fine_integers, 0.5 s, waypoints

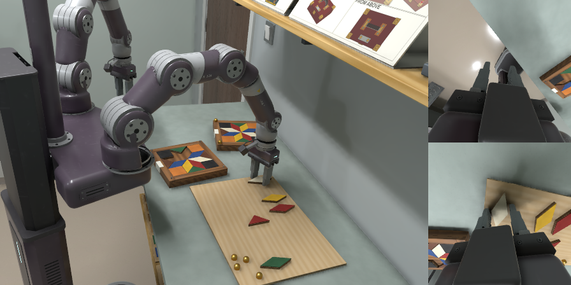R 526 -221 23, 0 0 -100, 8 -100 0, 43. L 325 370 159, 1 0 -100, 30 -95 1, 42. Base. Camera -314 -972 756, 56 67 -48, 79 -61 6
52569,-22106,2289,31386,1183,-17,4317,32519,36981,15938,31022,4725,187,4194,0,0,0

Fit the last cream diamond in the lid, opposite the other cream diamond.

52521,-22049,2293,31422,1186,69,2921,32527,36991,15931,31028,4726,190,4194,-9,20,0
